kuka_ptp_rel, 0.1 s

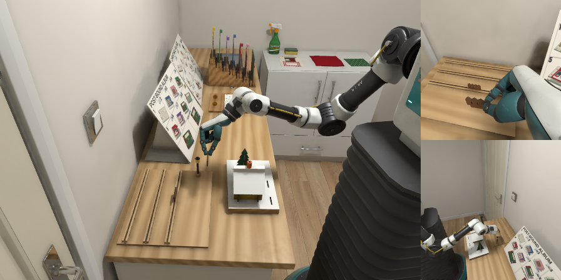R joints 13 21 100 36 -64 32, 546 -260 162, 18 54 -82, 96 -29 2, 0, tips 14 41 124, 16 54 126, 7 45 63, -10 42 56, -22 42 51. Torso joints 457. Base. Camera 654 591 810, -11 -81 -57, -99 13 0

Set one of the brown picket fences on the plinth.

PTP_REL {A1 -0.11, A2 0.25, A3 0.04, A4 0.27, A5 0.13, A6 0.05}
GRIP(0.6)
SET_base({forward -0.1, left 4.9, turn_left -0.26})
